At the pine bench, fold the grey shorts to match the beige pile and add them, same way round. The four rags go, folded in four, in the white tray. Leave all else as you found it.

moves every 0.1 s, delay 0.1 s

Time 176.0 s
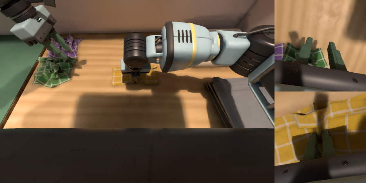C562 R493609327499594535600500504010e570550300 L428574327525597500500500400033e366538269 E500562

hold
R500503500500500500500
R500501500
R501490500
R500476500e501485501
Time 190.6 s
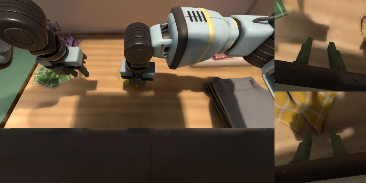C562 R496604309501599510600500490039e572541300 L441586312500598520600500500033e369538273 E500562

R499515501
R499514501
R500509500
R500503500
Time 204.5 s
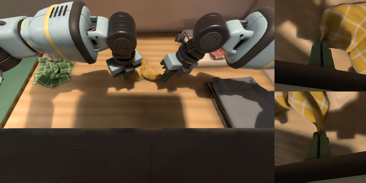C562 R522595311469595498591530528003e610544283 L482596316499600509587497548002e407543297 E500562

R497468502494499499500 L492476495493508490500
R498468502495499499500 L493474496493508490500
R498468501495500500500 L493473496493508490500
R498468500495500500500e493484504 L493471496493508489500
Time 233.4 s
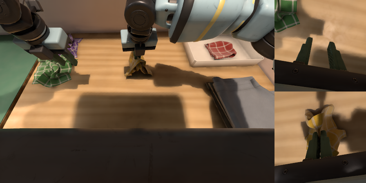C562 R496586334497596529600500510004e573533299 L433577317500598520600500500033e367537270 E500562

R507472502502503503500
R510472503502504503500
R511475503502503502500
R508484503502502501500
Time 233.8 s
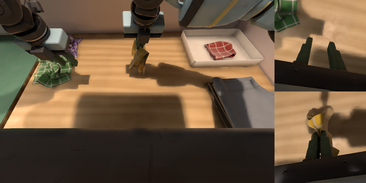C562 R499574335495594532600504506004e576528298 L433577317500598520600500500033e367537270 E500562

hold
R500500500
hold
hold
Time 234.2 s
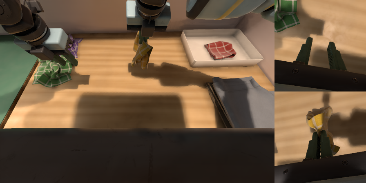C562 R501570335494594534600505504004e578526297 L433577317500598520600500500033e367537270 E500562

hold
hold
hold
hold
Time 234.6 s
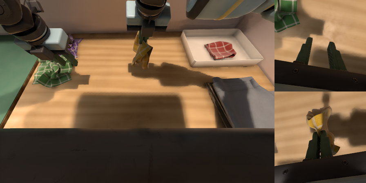C562 R501570335494594534600505504004e578526297 L433577317500598520600500500033e367537270 E500562

hold
hold
hold
hold
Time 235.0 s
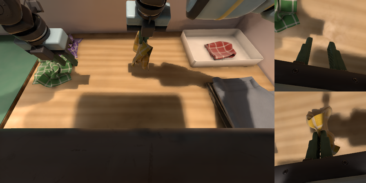C562 R501570335494594534600505504004e578526297 L433577317500598520600500500033e367537270 E500562

hold
hold
hold
hold
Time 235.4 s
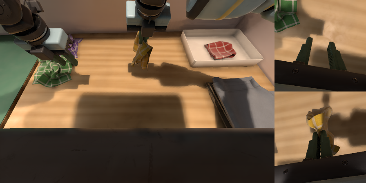C562 R501570335494594534600505504004e578526297 L433577317500598520600500500033e367537270 E500562

hold
hold
hold
hold
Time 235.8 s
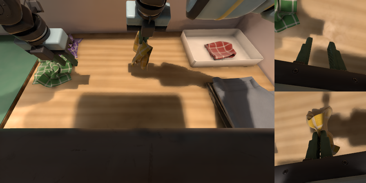C562 R501570335494594534600505504004e578526297 L433577317500598520600500500033e367537270 E500562

hold
R510500509500500503500
R521500517500500505500e523503494
R527501521501501505500
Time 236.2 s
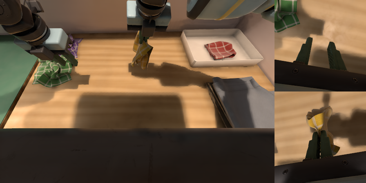C562 R502570337493594534600506504004e580527297 L433577317500598520600500500033e367537270 E500562

R526502520501501505500
R525503519500501505500
R526502519501501505500
R527503518501501506500
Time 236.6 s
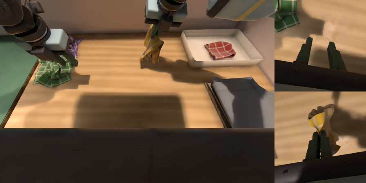C562 R513571345486593535599513503004e590530294 L433577317500598520600500500033e367537270 E500562

R528503517501500506500
R527503517501500505500
R527504516501501505500
R528504515500501505500e519506489
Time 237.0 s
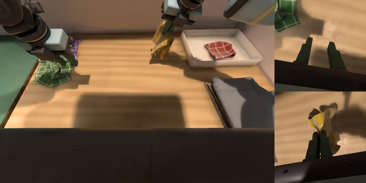C562 R525572353479591536598521503004e599535290 L433577317500598520600500500033e367537270 E500562

R528505515500501506500
R528504515501500506500
R528505514501500506500
R528508513500500506500
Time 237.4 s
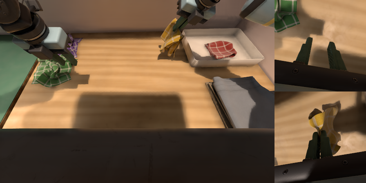C562 R539574360471588537595530502004e608538284 L433576317500598520600500500033e367536269 E500562

R528509513500500506500
R528510513500501506500
R527511513500501506500e509507492
R527512511500500506500
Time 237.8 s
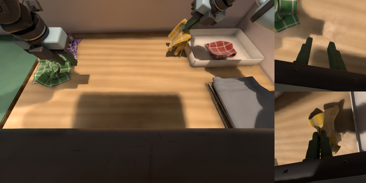C562 R549577364464586536593538502004e612542281 L433576317500598520600500500033e367536269 E500562

R528511509500500506500
R529512506500500506500
R529511503501500506500
R530511501500500506500
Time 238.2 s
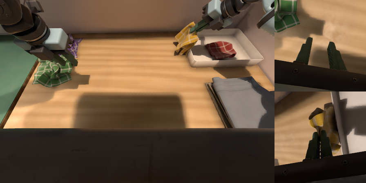C562 R561583368457583536589546502004e615546278 L433577317500598520600500500033e367537270 E500562

R530511501500500505500
R530511501500500505500
R530511501500500505500
R530512500500500504500e505504494
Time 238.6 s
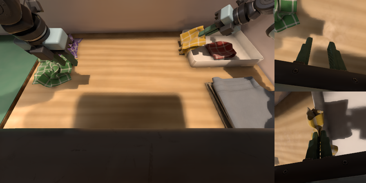C562 R576588369450578536584554502004e619552273 L433577317500598520600500500033e367537270 E500562

R529513500500500503500
R529515500
R529517500
R528519500
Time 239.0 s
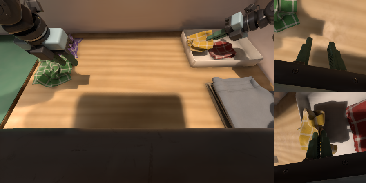C562 R588595369447577536582557502004e620554272 L433577317500598520600500500033e367537270 E500562

R525518501
R515512500
hold
hold
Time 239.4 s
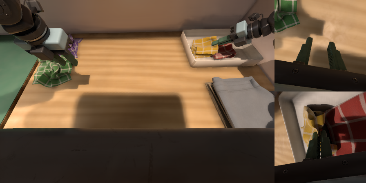C562 R597600369447577536582557502004e619556272 L433577317500598520600500500033e367537269 E500562

hold
R501499500500500499510
R502499501500500498515
R502499500500500498500
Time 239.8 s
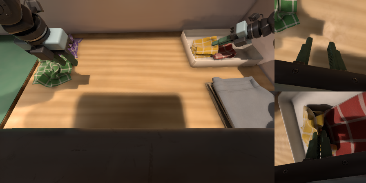C562 R597600369448577536583556502017e620555272 L433577317500598520600500500033e367537270 E500562

R501498500500500498509
R502498500500500498500
R503496500500500497503
R511484497500500493500
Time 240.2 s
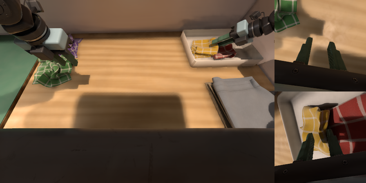C562 R598599369450579536585553502031e620554272 L433577317500598520600500500033e367537270 E500562

R518470492500500489500
R515464486500501487500e514476487
R504464482500500486500
R494466479500500487500 L500500500
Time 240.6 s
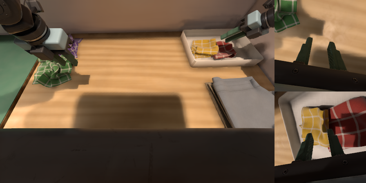C562 R603589366461585536591541502031e624548269 L433577317500598520600500500033e367537270 E500562

R486470477500500489503
R480474474500500490500
R477477472500500490500
R475482471500500490500
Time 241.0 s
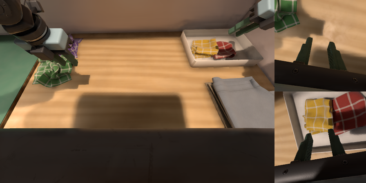C562 R597574354479590537598522502034e629541261 L433577317500598520600500500033e367537270 E500562

R475487473499499491500
R484493483499499494500
hold
hold
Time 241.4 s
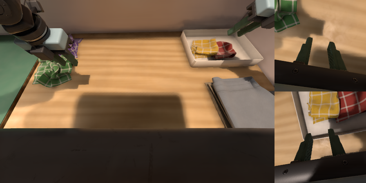C562 R589569345489592537599511502034e630539259 L433577317500598520600500500033e367537270 E500562

hold
R487500487499500499500
R474500473497500497500e502494497
R468500468496500497500
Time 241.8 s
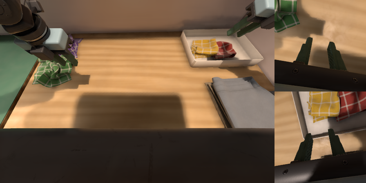C562 R585570342490593536599510502034e630538259 L433577317500598520600500500033e367537270 E500562

R468501469496500498500
R468502470496500498500
R467502470496500498500
R466501470496500498500
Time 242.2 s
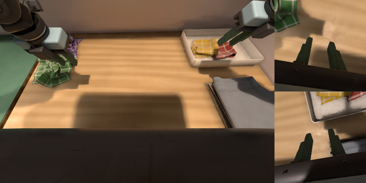C562 R571569328494595531600506501034e629536261 L433576317500598520600500500033e367536270 E500562

R466501471496500498500
R466502472496500498500
R466503472496500498500e486492519
R465503473496500498500
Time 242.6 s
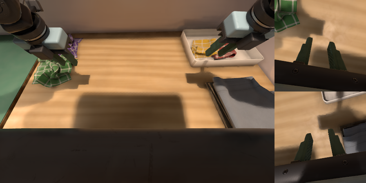C562 R559570317496596527600504501034e626535266 L433576317500598520600500500033e367537270 E500562

R465503473496500498500
R465504474496500499500
R467503476496500499500
R479502485
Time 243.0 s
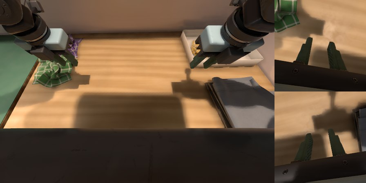C562 R542572305499598521600501500034e615532278 L433577317500598520600500500033e367537270 E500562

R493501494
hold
hold
hold
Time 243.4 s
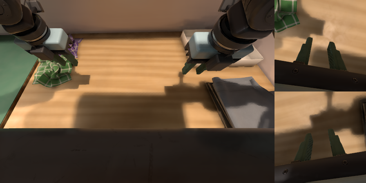C562 R538572302500598520600500500034e613532279 L433577317500598520600500500033e367537270 E500562

B500504504
B500510512
R498500500 B500517521
B500523529
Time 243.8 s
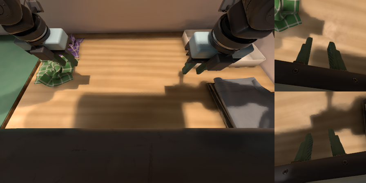C562 R538572302499598520600501500034e613532279 L433577317500598520600500500033e366537270 E500562

B500528535
B500531539
B499534542
B499534543
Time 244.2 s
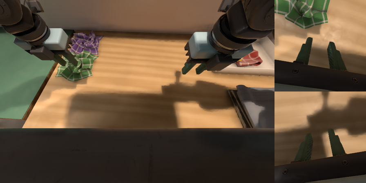C562 R538572302499598520600500500034e613532279 L433577317500598520600500500033e367537269 E500562

B499533542
B500531539
B500527534
B500522528
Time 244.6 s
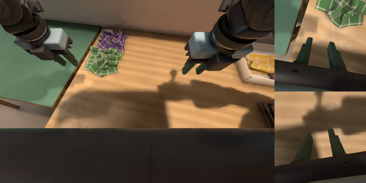C562 R538572302500598520600500500034e611532281 L433577317500598520600500500033e365537268 E500562

B500516520
B500509512
hold
hold
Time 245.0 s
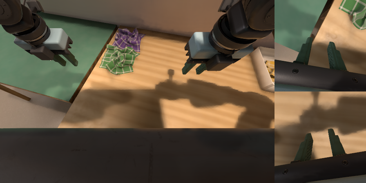C562 R538572302500598520600500500034e614532279 L433577317501598520600499500033e367537270 E500562

hold
hold
hold
R484501508500499500500 L500504507500501500500
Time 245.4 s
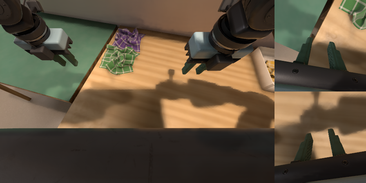C562 R538572302500598520600500500034e613532279 L433577317500598520600500500033e367537270 E500562

R469501516500498500500 L501507514500503500500
R462503520500497500500 L500509517500504500500
R463505520500496500500 L500509517500504500500
R464507519500496500500 L501508516500503500500
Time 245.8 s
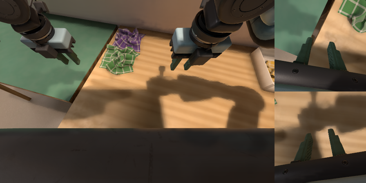C562 R528573307499598520600500503034e604532287 L433579322501598519600500496033e368538271 E500562

R464508520500497500500 L502508516501503500500
R465511520500497501500e469502514 L501508516501503500500
R466513520501496501500 L500509516500503500500
R467515520501496500500 L501509516500504500500
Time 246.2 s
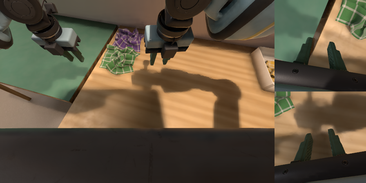C562 R512577316498598519600500508034e589533295 L434583329502598520600500492033e371540274 E500562

R468518520500496500500 L501509516500504500500
R469520520500496500500 L500508516501503500500
R470522519501495501500 L501508516501503500500
R473525519501495501500 L501508516500503500500
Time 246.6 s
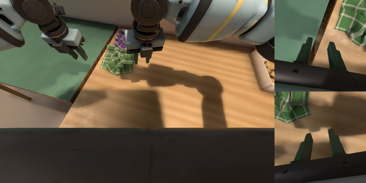C562 R498585325498598519599500514034e575538299 L434588336503598519599500486033e373542277 E500562

R476527519501495500500 L501508516500503500500
R480532517500495500500e481514502 L501508516500504500500
R485533513500495501500 L500508515501503500500
R493522507 L501504510501502500500
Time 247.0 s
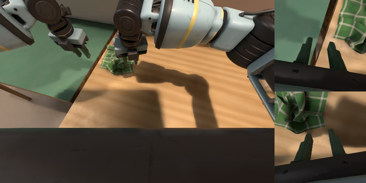C562 R487598333496598519597500523034e563545301 L434591344504598519598500481033e377544281 E500562

hold
R500500500501500500500
R500500500
R500501500 L499501500
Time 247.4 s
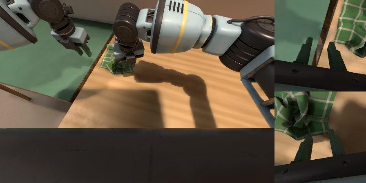C562 R486602334495598519597500524034e562546301 L434591345504598520598500479033e377544281 E500562

R501506500 Le500496500
R501511500
R501514501
R500515501
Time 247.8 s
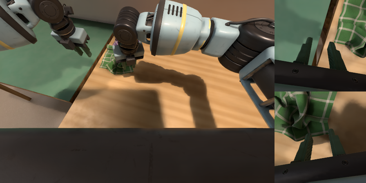C562 R486604334495598519597500524034e562547301 L434592345504598520598500479033e377543281 E500562

R500515501
R500513500
R501508500
hold
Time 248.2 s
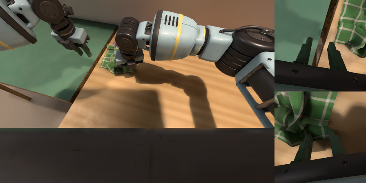C562 R486610335495598519597500524034e562551300 L434592345504598520598500479033e377543281 E500562

R500503500500500500497
R500503500499500500490
hold
hold
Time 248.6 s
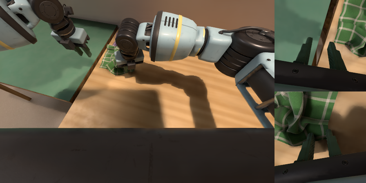C562 R486611335495598519597500524024e562551301 L434592345504598520598500480033e377543281 E500562

R500503499500500500500
R500503499500500500493
hold
R500503500500500500493
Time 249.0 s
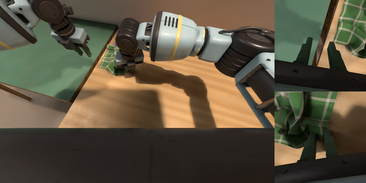C562 R486611335495598519597500524018e562551301 L434592345504598520598500480033e377543281 E500562

hold
hold
R500503500499500500496
hold
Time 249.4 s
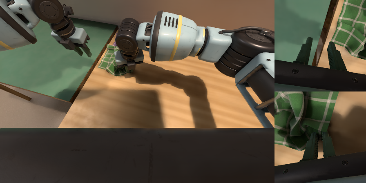C562 R486610335495598520597500524007e562551301 L434592345504598520598500480033e377543281 E500562

R500503500500500500500
hold
hold
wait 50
R502501499
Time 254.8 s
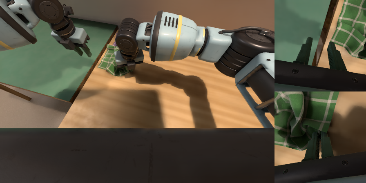C562 R486610335495598520597500524007e562551301 L434592345504598520598500480033e377543281 E500562

R508490497
R514479495499502501500
R516479495499506504495e522489499
R515486494498509507500 L502500500
